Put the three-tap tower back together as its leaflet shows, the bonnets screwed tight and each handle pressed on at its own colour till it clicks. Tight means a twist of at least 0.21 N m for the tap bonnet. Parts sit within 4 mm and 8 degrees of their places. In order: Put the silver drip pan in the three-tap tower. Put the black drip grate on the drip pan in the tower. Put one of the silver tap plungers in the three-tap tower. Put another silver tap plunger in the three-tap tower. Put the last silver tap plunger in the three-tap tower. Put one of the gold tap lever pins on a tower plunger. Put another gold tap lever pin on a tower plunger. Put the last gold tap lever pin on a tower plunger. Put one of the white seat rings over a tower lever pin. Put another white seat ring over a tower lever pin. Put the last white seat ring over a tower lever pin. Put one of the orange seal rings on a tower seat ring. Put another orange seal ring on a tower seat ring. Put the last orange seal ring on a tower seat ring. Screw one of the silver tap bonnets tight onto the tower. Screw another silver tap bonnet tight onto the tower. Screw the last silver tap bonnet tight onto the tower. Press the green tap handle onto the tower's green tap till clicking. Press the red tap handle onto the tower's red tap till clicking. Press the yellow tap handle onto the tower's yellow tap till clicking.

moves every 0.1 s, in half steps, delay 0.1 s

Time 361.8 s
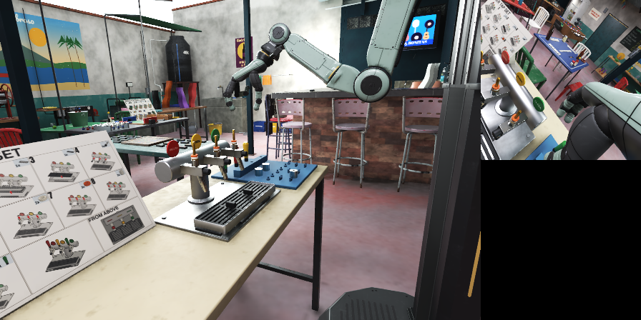C515 R504521507497600500400497508062t519517649i530598650m508598650r487549580e601505470

R534578559500476498500t500498500i500499500m500499500
R532578559502478500500t500503500i500498500m500498500r500500498
R532578559502478500500t500499500i500498500m500498500r500499500
R532578559502478498500t500504500i500495500m500495500r500500501
R532578559502476498500t500501500i500499500m500499500r500500501
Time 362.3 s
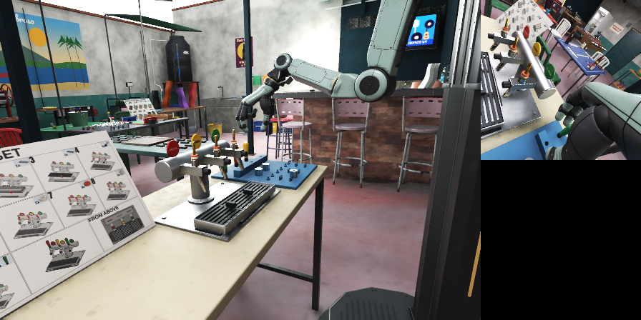C515 R513543523498600499401498485048t519523649i530589650m508590650r487548579e603505474

R532580559502476498500t501506499i500498500m500498499r500501498
R532578557502478500500t500502500m500498500r499500500
R529574551500480500500t500502500r500500501
R524568542502484498500t500504500i500497500m500497500r500500498
R517560530502490498500t500501500i500499500m500499500r501500500
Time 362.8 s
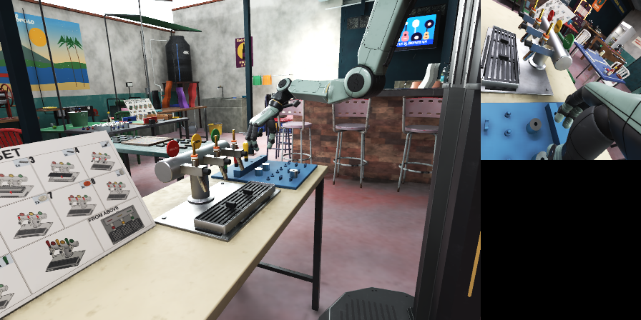C515 R521565539499600499407499464040t520527648i530586650m508586650r486548579e599502486

R510550517502494500500t500499500i500501500r500500501
R503536506m500501500
R500522500
hold
hold
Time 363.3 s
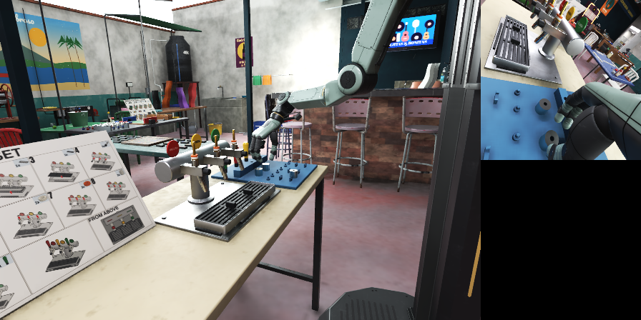C515 R524577543499600499409499459040t519527648i530586650m508585650r487549580e596500491

hold
R500502498
R502508500
R504516500500500498500
R502520500
R502522500
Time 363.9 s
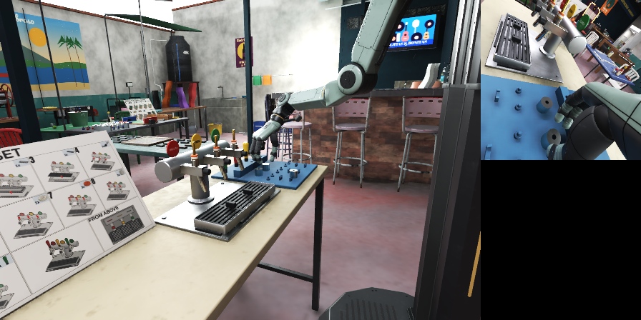C515 R524579543500600500409500459040t519527648i530586650m508586650r486549580e596500491

R502520500
R500518500
R500510500
hold
hold
